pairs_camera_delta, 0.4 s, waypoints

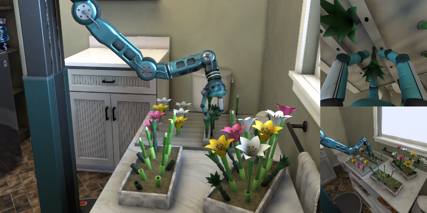R 233 38 1494, 0 95 31, -38 -29 88, 24, tips 0 -20 152, 17 10 153, -19 11 153. Base. Camera 585, 0 -95 -32

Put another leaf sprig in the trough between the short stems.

position x=+0 y=+6 z=+2 rotation rx=-0.1 ry=+0.0 rz=-0.1 grip=-13 thumb thumb_x=+0 thumb_y=+5 thumb_z=-3 index index_x=-8 index_y=-5 index_z=-4 middle middle_x=+8 middle_y=-5 middle_z=-4
